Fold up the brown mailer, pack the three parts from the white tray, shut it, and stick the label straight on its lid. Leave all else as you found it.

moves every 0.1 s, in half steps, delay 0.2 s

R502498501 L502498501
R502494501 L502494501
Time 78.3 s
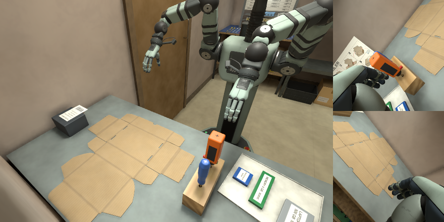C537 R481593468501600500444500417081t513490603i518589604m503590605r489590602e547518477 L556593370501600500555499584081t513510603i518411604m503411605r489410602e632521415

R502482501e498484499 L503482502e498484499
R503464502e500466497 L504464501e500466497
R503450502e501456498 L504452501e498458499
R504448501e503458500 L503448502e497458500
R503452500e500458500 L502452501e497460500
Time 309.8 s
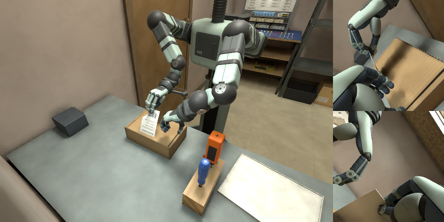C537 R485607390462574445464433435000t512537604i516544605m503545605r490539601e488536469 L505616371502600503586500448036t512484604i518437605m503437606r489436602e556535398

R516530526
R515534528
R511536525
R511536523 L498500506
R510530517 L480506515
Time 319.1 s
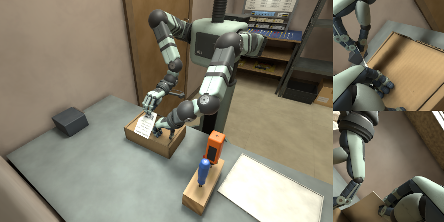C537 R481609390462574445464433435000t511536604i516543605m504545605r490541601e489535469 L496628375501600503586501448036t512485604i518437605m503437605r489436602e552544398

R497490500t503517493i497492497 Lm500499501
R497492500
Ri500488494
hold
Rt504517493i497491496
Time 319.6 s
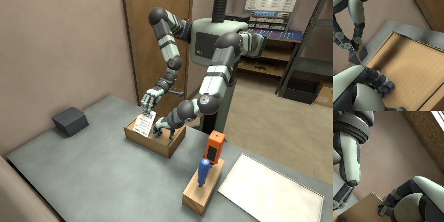C537 R480607390462574445464433435000t511536604i518543606m504545605r490541601e489532469 L496628375501600503586501448036t513485604i518437605m503437605r489436602e552544398

Ri496495498m500492495
R503494502 L502496504m500498501
R503486502t505517493i498489495 L502488504
R504480505498502496500 L505478503
R509480509496506492500 L509472501m500501499
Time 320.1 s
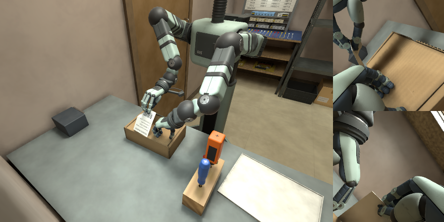C537 R480607389462574445464433435000t511536604i519543606m503544604r490541601e490532469 L496628375501600503586501448036t513485604i518437605m503436606r489436602e552544398

R515482510492510487500 L513472499500498500500
R521486512488512482500t505517493i500487494 L516474499
R516492509490510486500 L512480501500498500500
R508496506
R502498504498502499500
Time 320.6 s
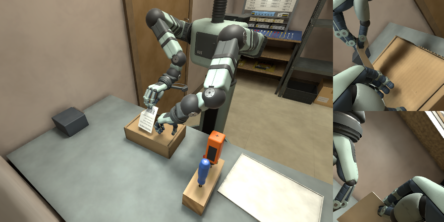C537 R484602391467575442453434442000t511535604i514543605m503544604r490541601e486534471 L499621374501600503586501449036t513485604i518437605m503436605r489436602e553539399

L500498503
hold
R500502500502490501500
R497504493504474505500
R495504494504470508500
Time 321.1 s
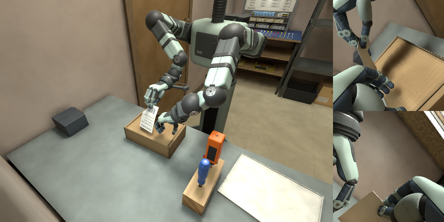C537 R485602391467575442451434443000t512535604i514543605m503543604r490541601e485536471 L499620374501600504586501450036t513485604i518436605m503436605r489436602e553538399

R497506498501480506500i502486494m501494497
R500512503
R502516504500498500500
R503518507i499489495
R506516512
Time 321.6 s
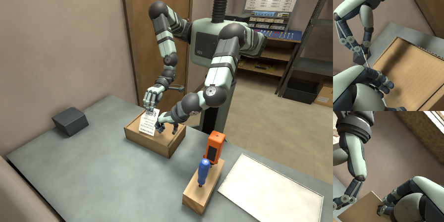C537 R484604389474575439464433435000t513535604i517543605m504544604r490541601e490527472 L499620374501600504586501450036t513485604i518437605m503436605r489436602e553538399

R510516517
R510518520i500487494
R509522519 L497498505
R508522516i500488494 L481500513
R506518512i497492496 L465500522
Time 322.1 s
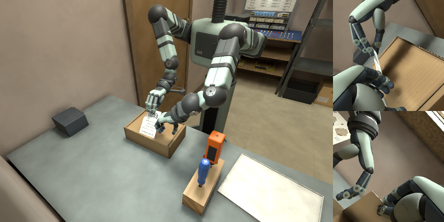C537 R485609392474575439464434434000t513535604i517543605m504544604r490541601e489530471 L499620374501600504586501450036t513485604i518437605m503436605r489436602e553538399

R505514511t502518492i496494498 L457498526
R503512510 L457500526
R503510510i498489495 L460500525
R504508508i498486494m499493496 L465498522
R504504505 L478498514
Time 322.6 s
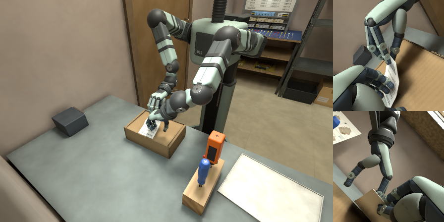C537 R487615395474575439464434434000t514536604i518544606m504544604r490541601e488534470 L489621379502600504586500450036t513485604i518437605m503436605r489436602e550540401

hold
Rt502517493i502483493m501495498
hold
L502498504
Ri500487494
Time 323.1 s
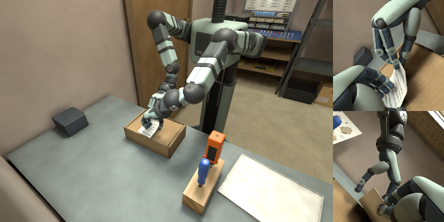C537 R487616395474575439464434434000t513536604i516544606m503542604r490541601e488535469 L485621381501600504586501450036t513485604i518437605m503436605r489436602e548542402

Re489504505
R500500503e468512517
Re456520523
Rt501518492i501486493e458522524
R499498504e461522524
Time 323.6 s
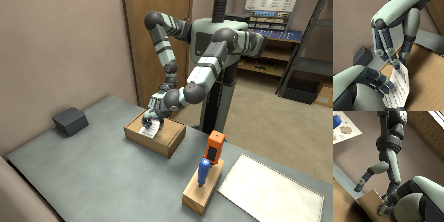C537 R487616395474575439464434434000t513535604i515543605m503543604r490541601e484536471 L485621381501600504586501450036t513485604i518437605m503436605r489436602e548542402

Re465526522
Ri499487495e468528521
R502500501e470530521
R500500503502496501500e483520513
R501500506502492504500t501517493i502484493e498494503
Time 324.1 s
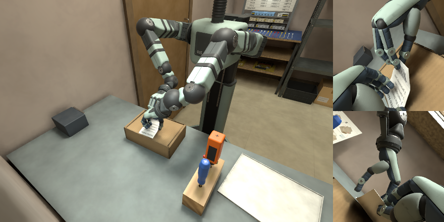C537 R487616395474575439464434434000t513536604i516543605m503543604r490541601e473544478 L485621381501600503586501450036t513485604i518437605m503436605r489436602e548542402

R501498508501488506500
R503498510503488507500
R503498510504488505500t500518492i500488495
R500500510504486505500
R499500509501488506500i498492496
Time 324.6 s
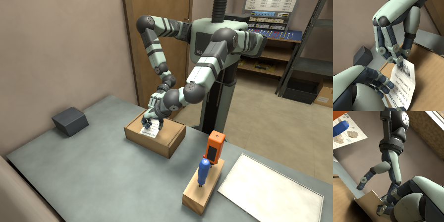C537 R487616397476575438472434430000t513535605i518542605m503543604r490541601e473541478 L485621381501600503586501450036t513485604i518437605m503436605r489436602e548542402

R500500507502492504500i496496498m501493496
R501504506502494504500
R501508506t502518492i497491496
R502508504
R503508502i498488495
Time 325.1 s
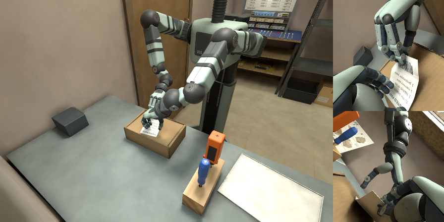C537 R487617398479576438481435427000t512536604i519544606m503544605r490541601e479535475 L485621381501600503586501450036t513485604i518436605m503436605r489436602e548542402

R500508503
hold
hold
Rt503517493i497490496
hold
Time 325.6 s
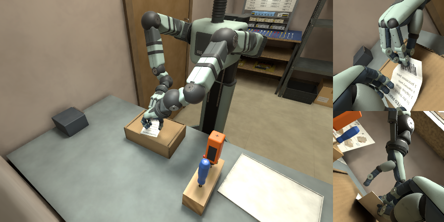C537 R487619399478576438481435427000t512535604i520543606m503544605r490541601e480537474 L485621381501600503586501450036t513485604i518437605m503436605r489436602e548542402

R503500502494504501500t502514494i497491496
R508502506480516503500t502512495i498492496m501494496r500501501
R513504507469524505500t502511496i498493497m501495497
R513504507469524505500t502511496
R509504504478520504500t501510497
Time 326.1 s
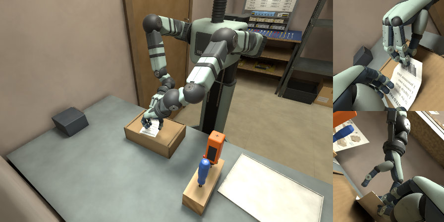C537 R488619399474571435478430432000t512535604i518543606m503543604r490541601e482539471 L485621381501600503586501450036t513485604i518437605m503436605r489436602e548542402

R504502505489510502500
Rt501509497i500493498m500496498
hold
Ri499494498
R502498501
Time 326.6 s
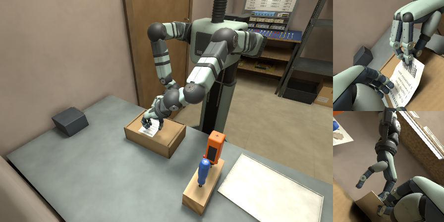C537 R489620399463559428472419448000t512535605i518543606m504543604r490542602e487547466 L485621381501600503586501450036t513485604i518437605m503436605r489436602e548542402

hold
hold
L485506511
L469512519
Rt502509497 L472516519
